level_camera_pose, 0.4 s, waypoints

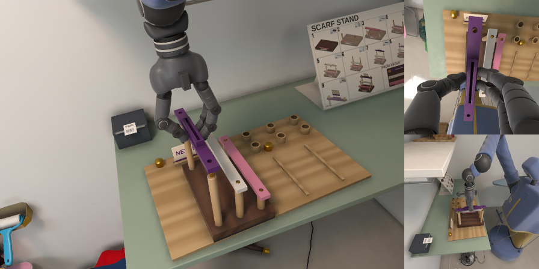R -67 364 479, 4 100 -3, 94 -3 35, 19, tips 0 -22 176, 15 19 178, -15 19 178. Base. Camera 607, -8 62 78, 99 12 0
R483591370504600497594497535019t500500500i500500500m500500500 B500500500

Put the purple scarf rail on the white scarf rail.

R483593370504600498594497535004t500514494i500489496m500489496
